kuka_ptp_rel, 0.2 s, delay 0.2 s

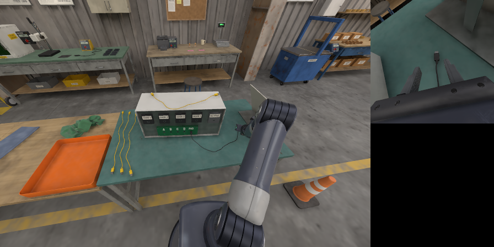R joints 27 60 78 128 13 45, 669 -273 74, 74 -19 -65, -27 -96 -3, 52. Torso joints 591. Base. Head 0 45. Camera 23 152 760, 71 0 -70, 0 -100 0

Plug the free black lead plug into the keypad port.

PTP_REL {A1 -0.06, A2 2.87, A3 -3.24, A4 2.09, A5 0.23, A6 -2.47}
GRIP(55.2)
